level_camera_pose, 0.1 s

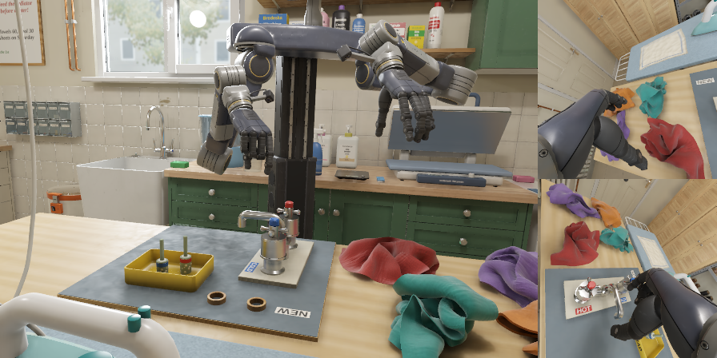R -24 132 869, 0 100 -1, 56 -1 -83, 48, tips 16 3 125, 15 89 126, 6 44 74, -10 40 66, -21 39 59. L 267 41 784, 0 100 0, -28 0 96, 96, tips 15 12 123, 21 -106 124, 4 -106 125, -13 -107 122, -28 -104 102. Base. Camera 352, 0 18 98, 100 -3 0
R494533467500600499556499417048t500500500i500500500m500500500r500500500l500500500 L567510446500600500472500596096t500500500i500500500m500500500r500500500l500500500 B500500500

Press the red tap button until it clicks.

R484528469499600500559500419048t500501500l500500499 L567511446500600500472500596096
